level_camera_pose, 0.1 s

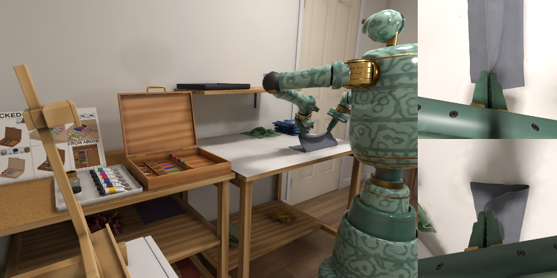R 737 300 1532, -36 91 20, 59 39 -71, 2. L 523 304 1399, 14 89 44, 27 40 -88, 3. Base. Camera 397, 0 23 97, 100 0 0
R684575633464591520559539429002 L631576600514589544527540412003 B500500500

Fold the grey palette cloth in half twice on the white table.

R684575633465592519559537429003 L631576600514589543527538412004
